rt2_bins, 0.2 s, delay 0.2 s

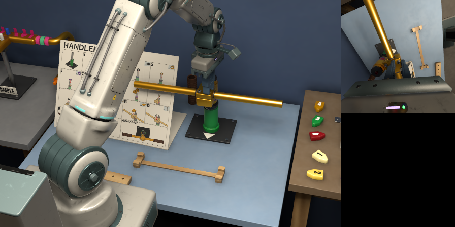R 576 -148 1009, 0 0 -100, -98 22 0, 17. Base. Camera -553 -461 1860, 73 28 -63, 31 -95 -6

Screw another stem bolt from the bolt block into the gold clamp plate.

0 128 128 127 126 130 216 216 128 128 128
